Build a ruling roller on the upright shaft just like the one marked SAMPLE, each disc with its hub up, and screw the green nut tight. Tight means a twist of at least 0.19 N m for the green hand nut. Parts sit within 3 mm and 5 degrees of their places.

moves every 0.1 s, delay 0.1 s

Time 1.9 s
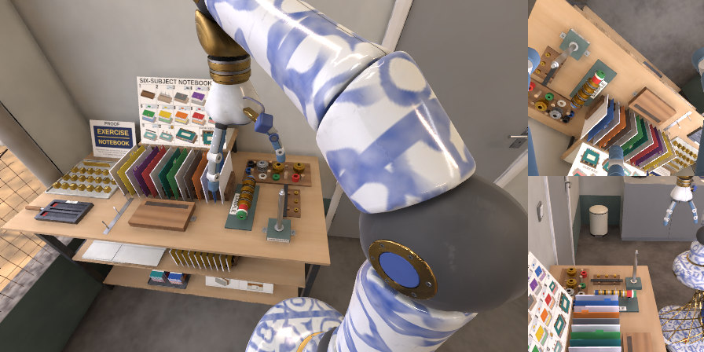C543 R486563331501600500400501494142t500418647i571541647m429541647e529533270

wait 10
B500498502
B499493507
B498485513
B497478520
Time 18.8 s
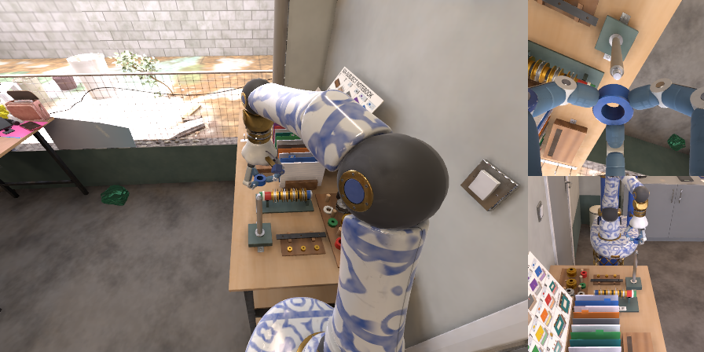C543 R494608361500600500400500502030t500475632i518510631m480511632e530537288

R500506500
R500506500
R499505499
R499505499
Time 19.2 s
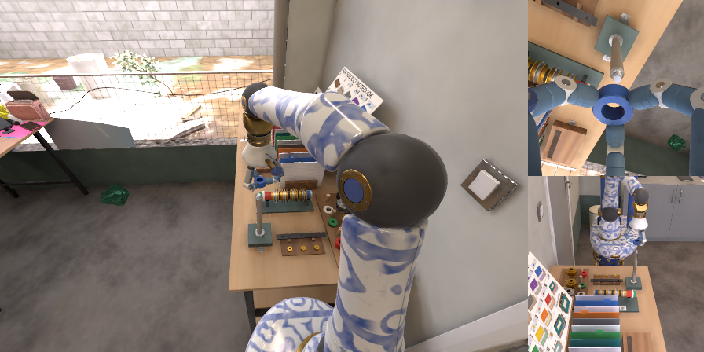C543 R494610361500600500400500502030t500475632i518510631m480511632e530537288

R499505500
R500506500
R500506500
R500505500
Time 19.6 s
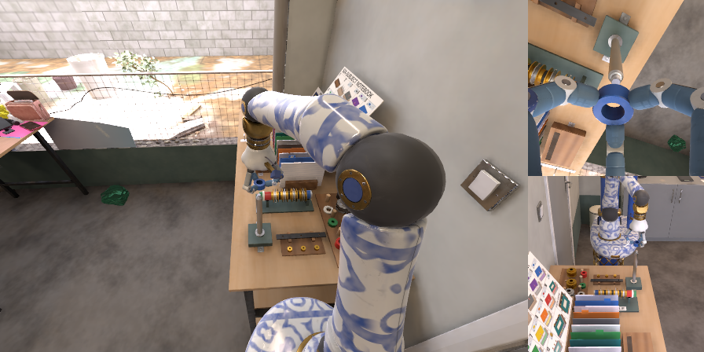C543 R494613361500600500400500502030t500475632i518510631m480511632e530537289

R499505500
R499506500
R500506499
R500506500
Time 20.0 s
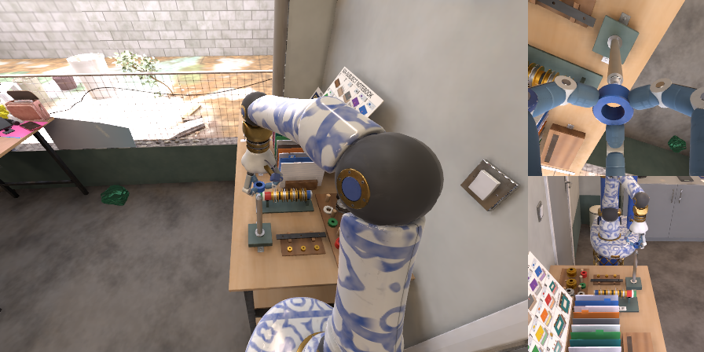C543 R493615361500600500400500502030t500475632i518510631m480511632e530538289

R500505500
R500506500
R500506500
R500505500
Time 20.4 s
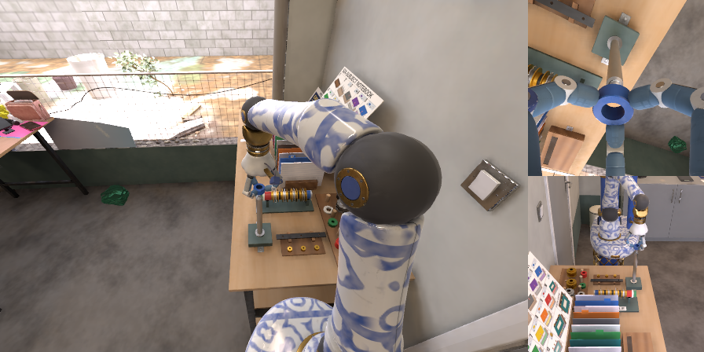C543 R493618361500600500400500502030t500475632i518510631m480511632e530538290

R500505500
R500506500
R501506500
R501506500i494496497
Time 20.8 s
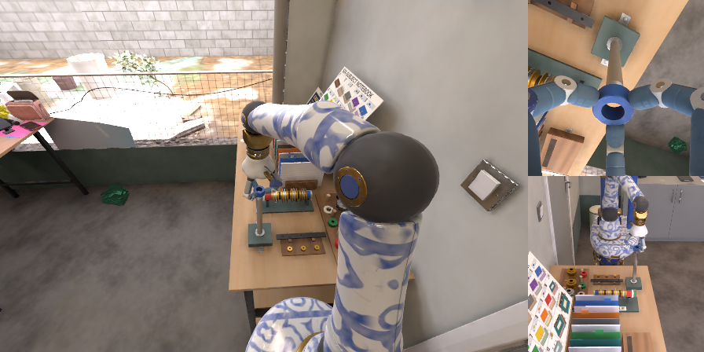C543 R493620361500600500400500502030t500475632i518510631m480511632e530538290

R500505500
R500505500
R500505500
R500506499
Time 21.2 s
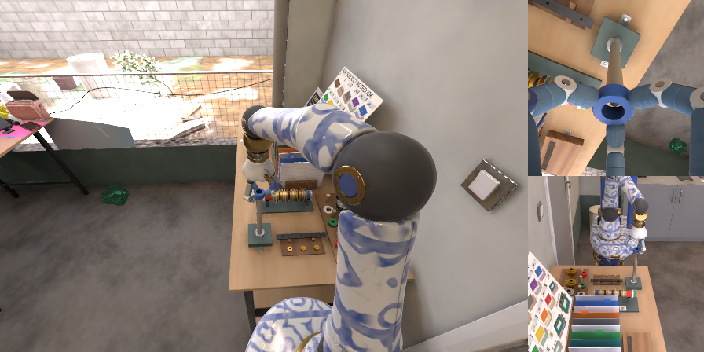C543 R493623361500600500400500502030t500475632i519510632m480511632e530538291

R500506500
R500505500
R500505500
R500506500
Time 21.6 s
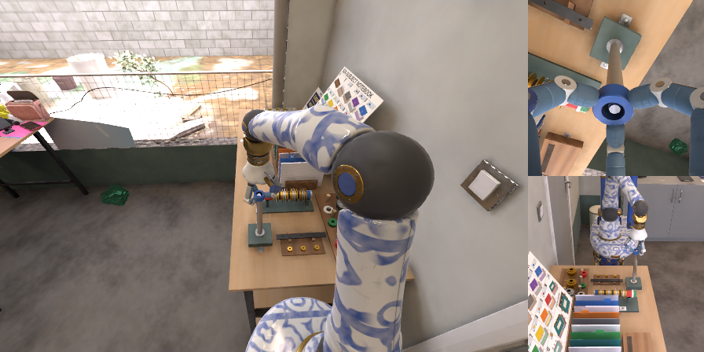C543 R493625361500600500400500502030t500475632i519510632m480511632e530539292

R501506500
R501506500
R501506500
R501505501t500507497i492496495m509493494
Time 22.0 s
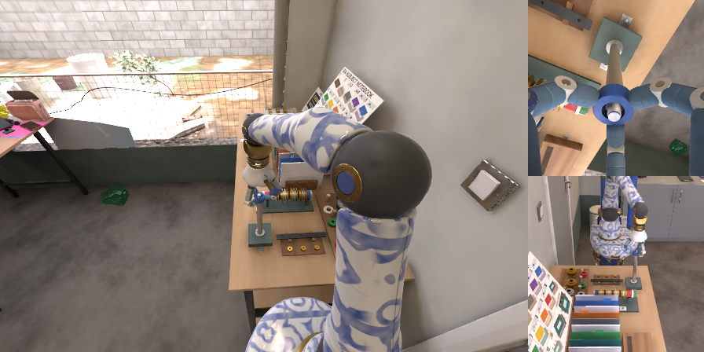C543 R493628361500600500400500502030t500475632i519510632m480511632e530539292

R502504503t500508496i490495494m510492493
R503504504t500509496i489494493m511491493
Rt500508496
Rm510491494
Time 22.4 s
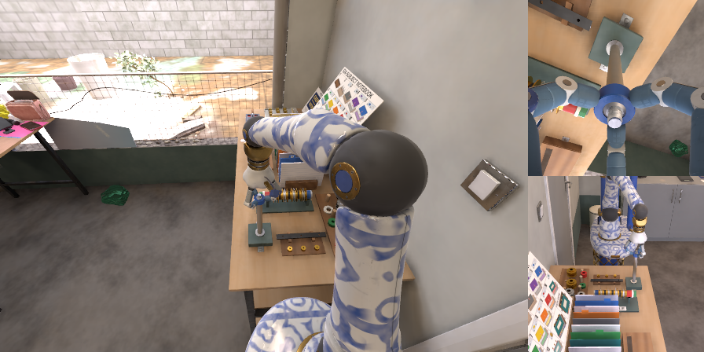C543 R494630361500600500400500502030t500476631i520510632m481511631e530539294

Ri487493492m509491494
hold
R503500503t500505498i491495495m506494496
R504500505t500502499i497498499m502498499
R506501507t500499500i501500500m499500500
R507503507t500498500m498500500
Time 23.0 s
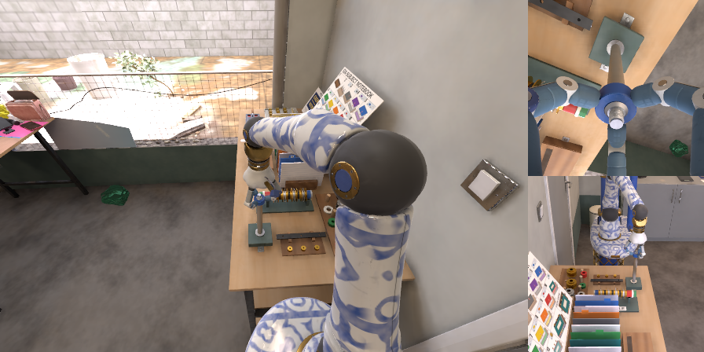C543 R494630362500600500400500501030t500476631i521511633m482512631e530539294

R506505505t500496500i498499499m498501500
R506506503t500496500i497498498m497502500
R507507502500501502500t500496501i498499498m495503501
R507509501500501507500i497499497m495503501
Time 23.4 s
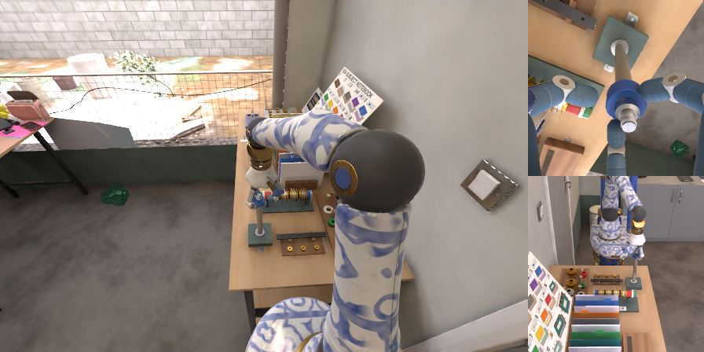C543 R496631363500600500400500501039t500473631i529515635m480512631e530540295

R505510501500500512500i495499497m496502501
R504513501501500516500i494499497
R502515501501500519500i493499497
R501516501501500520500
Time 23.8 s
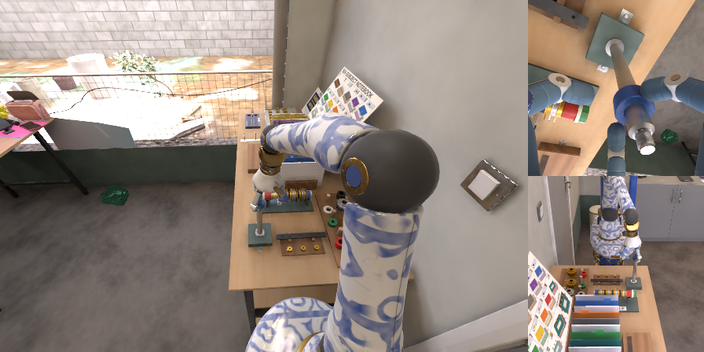C543 R497636363485599500401485502045t500470632i530515633m475515632e534540294

R501517502501500520500i493499498
R501520502501500519500i492499498
R501523503502498517500
R500528504505494511500
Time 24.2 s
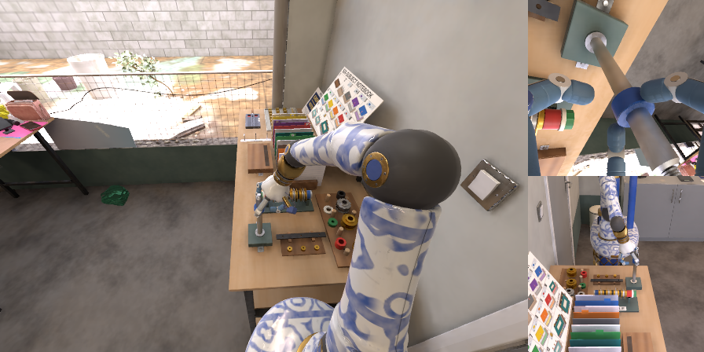C543 R496644362457590500410457501045t500470632i529516632m475515632e544542299

R499532504507490504500i491499498
R499534504508488500500i490498498
R499535504508487499500
R499535505508487499500
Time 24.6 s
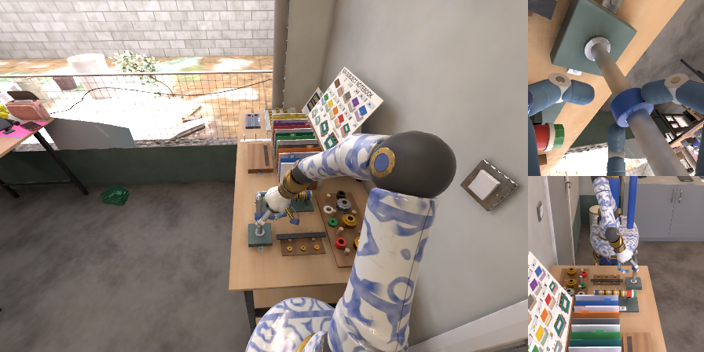C543 R496656363451587501414452486045t500470632i528517633m475515632e548547306

R499533505508488499500i490496498
R499528504506491500500
R500521503504495500500i489495497
R500512504
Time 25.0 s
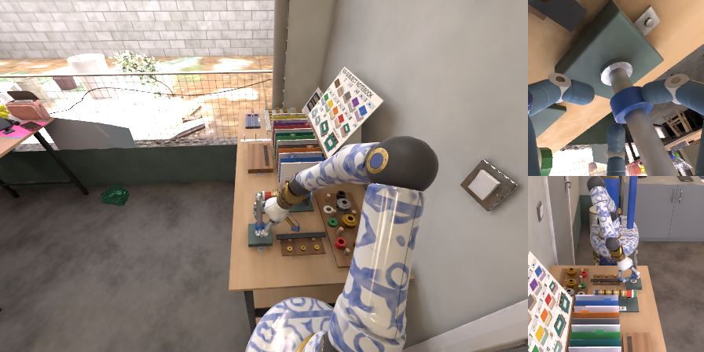C543 R495669363451587500418454466045t500470632i528517633m475515632e552554314

Ri489494496
R500501503501500500500
R500500503
hold
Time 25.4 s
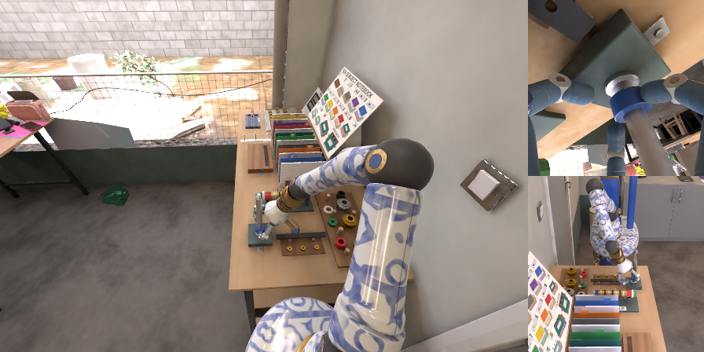C543 R495672363451587501419455464045t500470632i527517634m475515632e553556316

Ri489494495
R500500503i488494495
R504498500
R511495497
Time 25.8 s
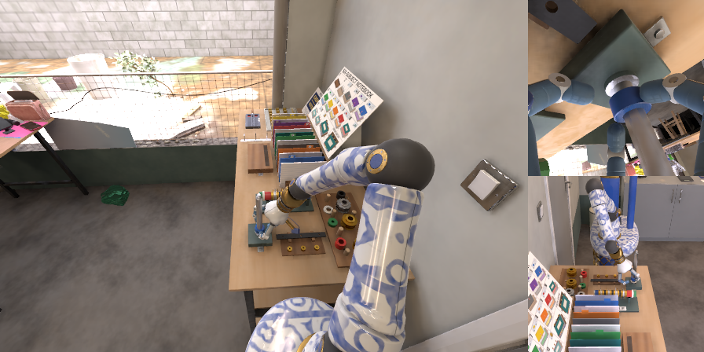C543 R495672363451587501419455463044t500470632i527516633m475515632e553556316

R522486498i489495494
R532478500500501499500i493497496
R540475501500502497500i504502501
R545475502500503495500i509504504
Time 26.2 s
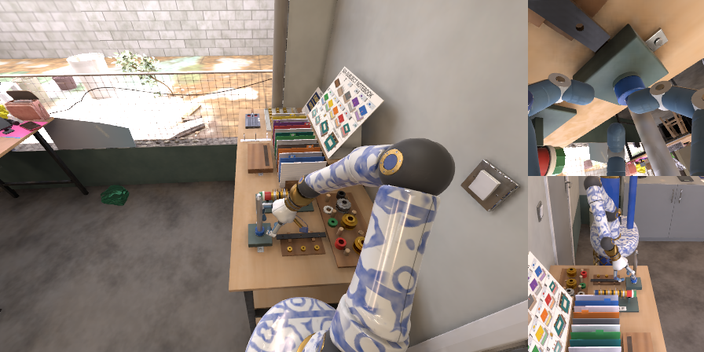C543 R504667362452588502418456464036t500470632i516510628m475515632e557552310

R549479505499504492500i509504504
R552484507499504490500
R553488508499505490500
R553491507498506489500
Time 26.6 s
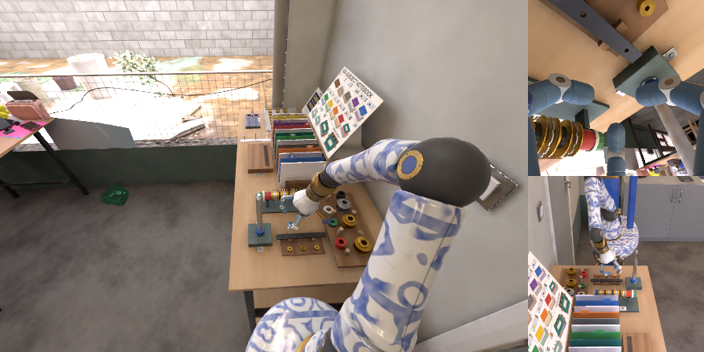C543 R524658364461592504412464469042t500470632i525514632m475515632e557546301

R553495508498507489500i501501500
R554498509498507489500
R554500508498506489500
R554501508497506488500
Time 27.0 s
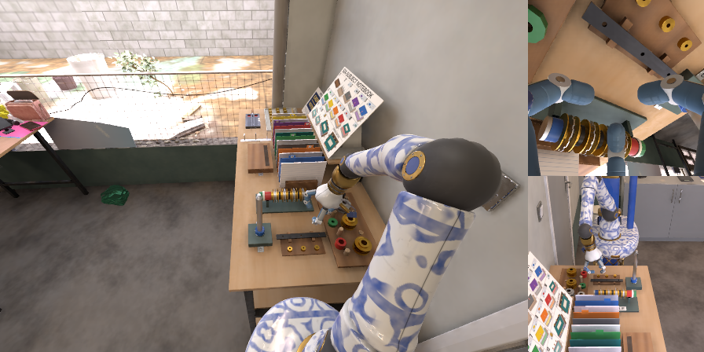C543 R546656368475597505405477478043t500470632i526515632m475515632e558546300

R554501508497507488500
R553503509497508489500
R550510508497507489500
R544517507497506490500
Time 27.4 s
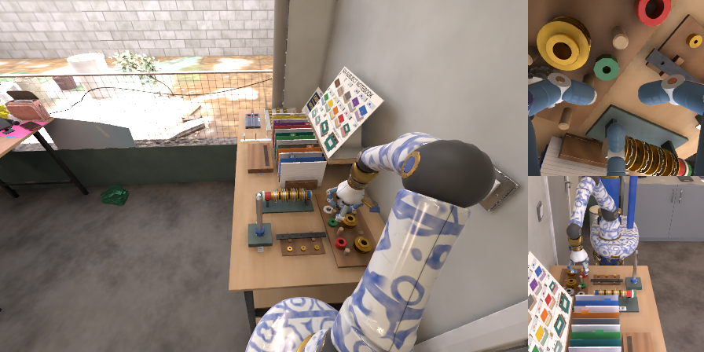C543 R569656371490599503401491488043t500470632i526515632m475515632e560549303

R528522505498504494500
R513522502499502497500
R503514500
R500505500
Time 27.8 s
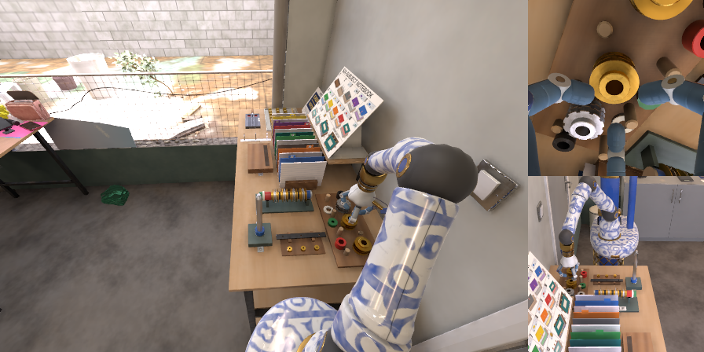C543 R582664373499600499400499494043t500470632i526515632m475515632e563555309

hold
hold
R499508500
R499515500
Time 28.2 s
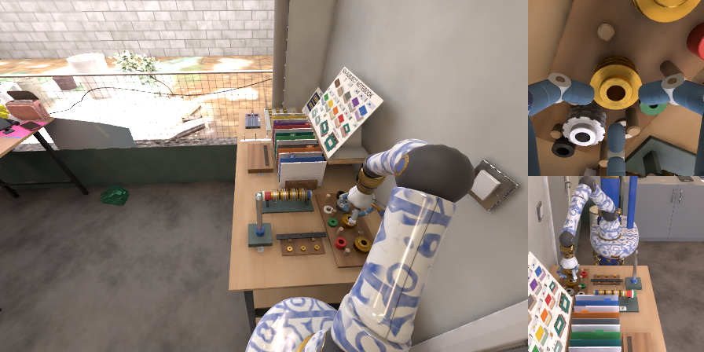C543 R582665373499600500400499494043t500470632i526515632m475515632e563555310

R499518501
R499515500
R500509500
R500503500
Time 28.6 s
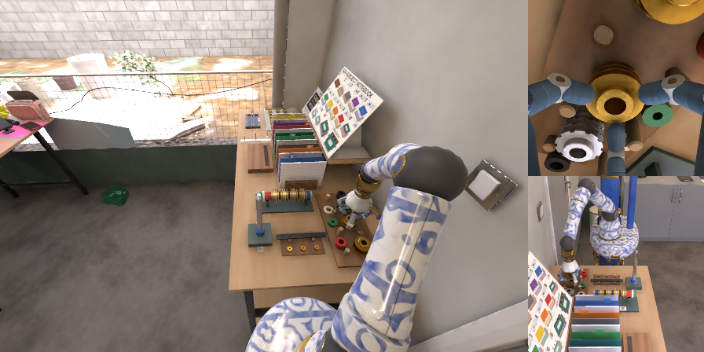C543 R582672373499600499400499494043t500470632i526515632m475515632e565558312

hold
Ri500500501m499500501
Rt500503501i498499501m502499501
Rt500509501i493496501m507496501
Rt500502500i498498500m502499500
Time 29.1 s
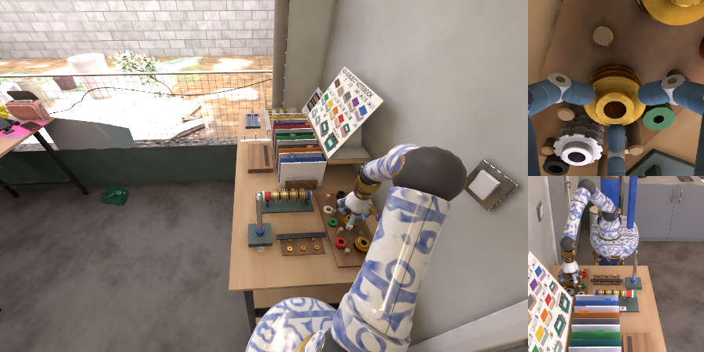C543 R582672373500600500400500494043t500471632i526515632m475515632e565558313

Rt500503498i495497497m505497497
Rt500506496i492495494m509494494
Rt500509496i489494493m512493493
Rt500505499i495497498m506496497
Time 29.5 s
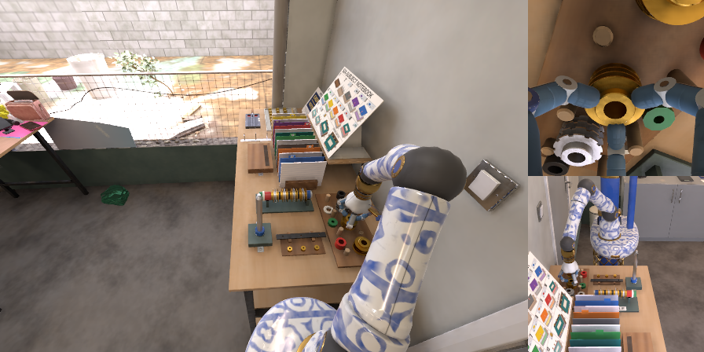C543 R582673373500600500400500494031t500476631i520511630m479512631e565558313

hold
hold
Rt500505498m506495497
Ri494497497
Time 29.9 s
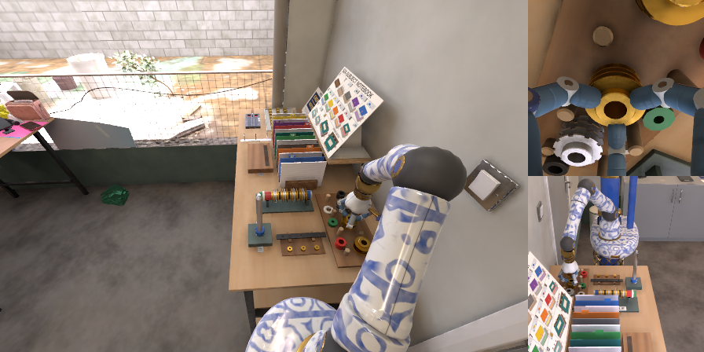C543 R582672373500600500400500494030t500477632i519511630m480512631e565558313

hold
R500499500t500505497
R500492500i494496497m507494496
R500481500t500506497
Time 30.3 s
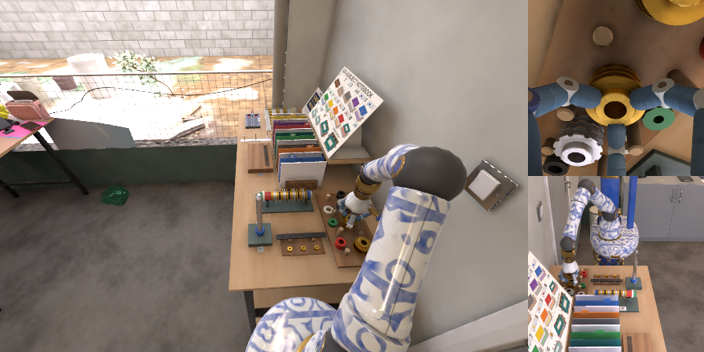C543 R582672373500600500400499494030t500477632i519511630m480512631e565558313

R498466500i494496496
R494454499i493496496m508494496
R486448498500501500500t500507496i492495495m509494495
R477448497
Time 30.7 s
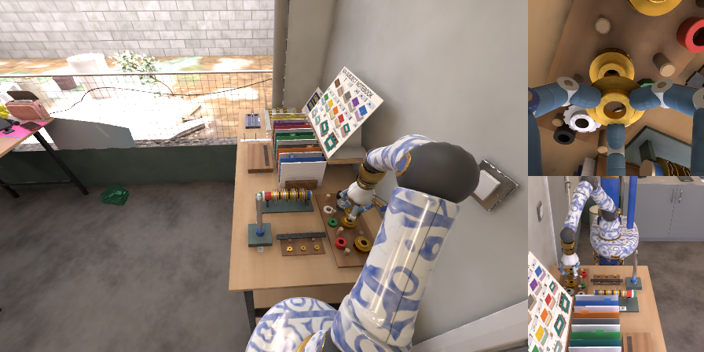C543 R580657373500600500400500494030t500477632i519511630m480512631e562552307

R467454496500501500500
R459461495499501500500
R453468494499502500500
R450473493
